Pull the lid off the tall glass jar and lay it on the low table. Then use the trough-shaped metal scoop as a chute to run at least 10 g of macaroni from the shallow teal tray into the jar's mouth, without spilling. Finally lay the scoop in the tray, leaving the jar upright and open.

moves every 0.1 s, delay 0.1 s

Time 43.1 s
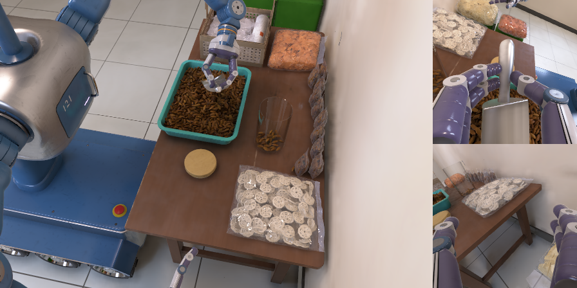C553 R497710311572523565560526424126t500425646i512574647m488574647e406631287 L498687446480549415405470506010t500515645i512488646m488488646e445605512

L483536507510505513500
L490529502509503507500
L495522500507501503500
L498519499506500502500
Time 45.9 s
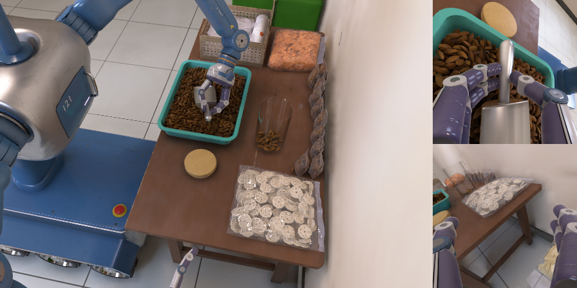C553 R497710311572523565560526424126t500425646i512574647m488574647e406631287 L492713448464563431413451501010t500514645i512488646m488488646e460613498

hold
hold
hold
hold
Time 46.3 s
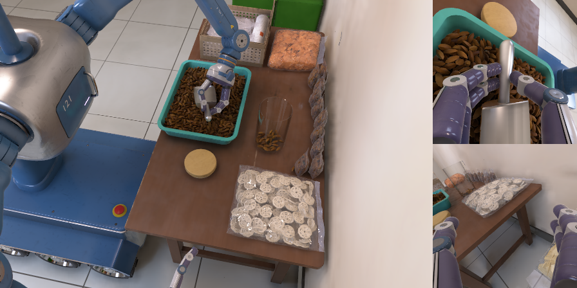C553 R497710311572523565560526424126t500425646i512574647m488574647e406631287 L492713448464563431413451501010t500514645i512488646m488488646e460613498

hold
hold
hold
hold
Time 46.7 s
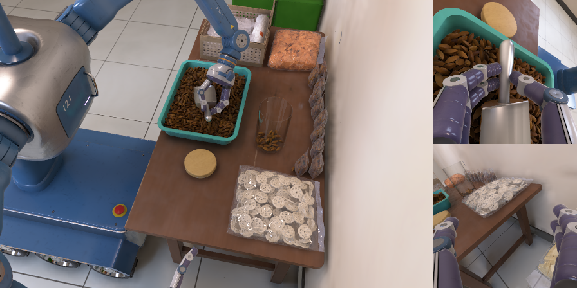C553 R497710311572523565560526424126t500425646i512574647m488574647e406631287 L492713448464563431413451501010t500514645i512488646m488488646e460613498

hold
hold
hold
hold
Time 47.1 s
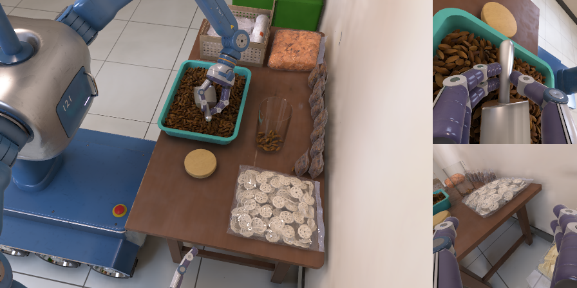C553 R497710311572523565560526424126t500425646i512574647m488574647e406631287 L492713448464563431413451501010t500514645i512488646m488488646e460613498

hold
hold
hold
hold
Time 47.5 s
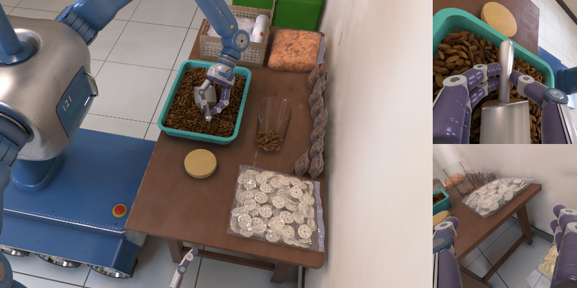C553 R497710311572523565560526424126t500425646i512574647m488574647e406631287 L492713448464563431413451501010t500514645i512488646m488488646e460613498

hold
hold
hold
hold
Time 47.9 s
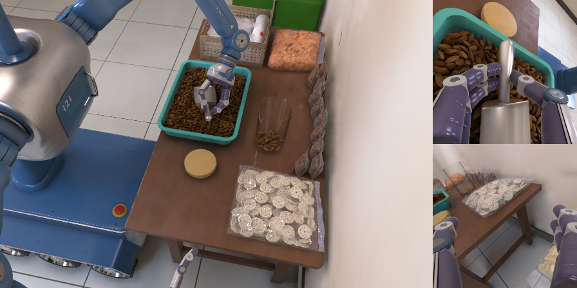C553 R497710311572523565560526424126t500425646i512574647m488574647e406631287 L492713448464563431413451501010t500514645i512488646m488488646e460613498

hold
hold
hold
hold
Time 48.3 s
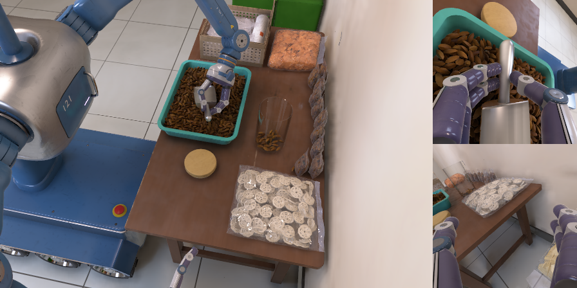C553 R497710311572523565560526424126t500425646i512574647m488574647e406631287 L492713448464563431413451501010t500514645i512488646m488488646e460613498

hold
hold
hold
hold
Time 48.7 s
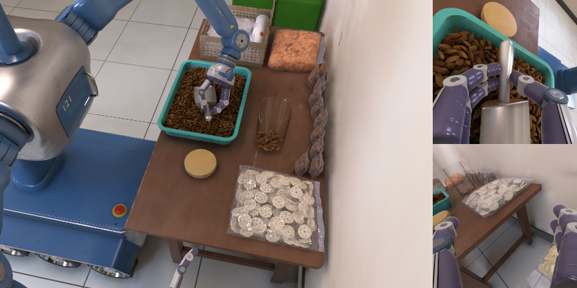C553 R497710311572523565560526424126t500425646i512574647m488574647e406631287 L492713448464563431413451501010t500514645i512488646m488488646e460613498

hold
hold
hold
hold
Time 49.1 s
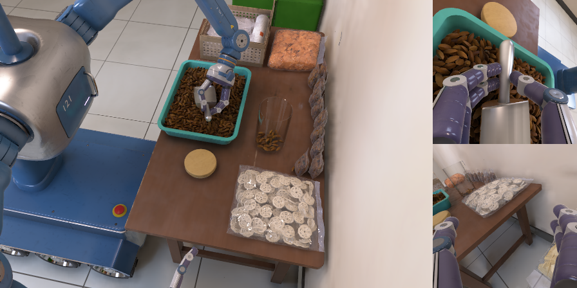C553 R497710311572523565560526424126t500425646i512574647m488574647e406631287 L492713448464563431413451501010t500514645i512488646m488488646e460613498

hold
hold
hold
hold
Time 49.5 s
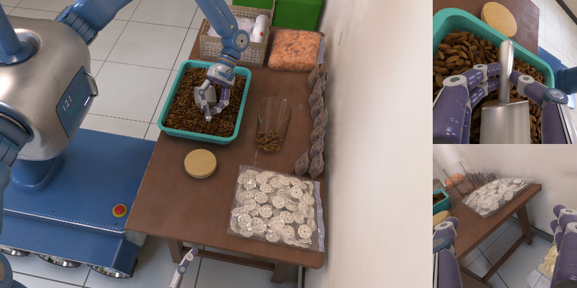C553 R497710311572523565560526424126t500425646i512574647m488574647e406631287 L492713448464563431413451501010t500514645i512488646m488488646e460613498

hold
hold
hold
hold
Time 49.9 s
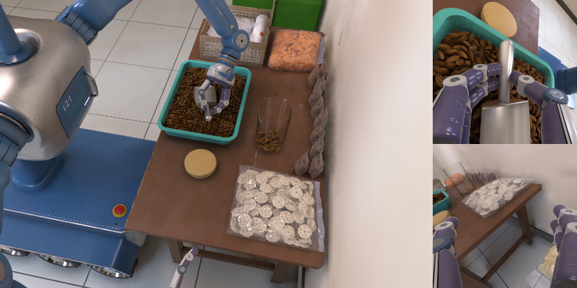C553 R497710311572523565560526424126t500425646i512574647m488574647e406631287 L492713448464563431413451501010t500514645i512488646m488488646e460613498

hold
hold
hold
hold
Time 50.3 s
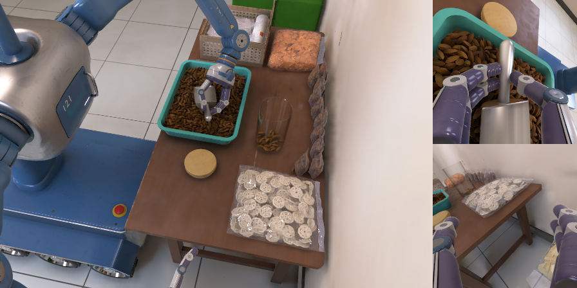C553 R497710311572523565560526424126t500425646i512574647m488574647e406631287 L492713448464563431413451501010t500514645i512488646m488488646e460613498

hold
hold
hold
hold
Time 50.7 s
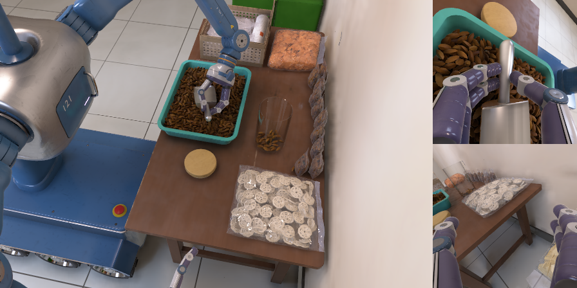C553 R497710311572523565560526424126t500425646i512574647m488574647e406631287 L492713448464563431413451501010t500514645i512488646m488488646e460613498

hold
hold
hold
hold
hold
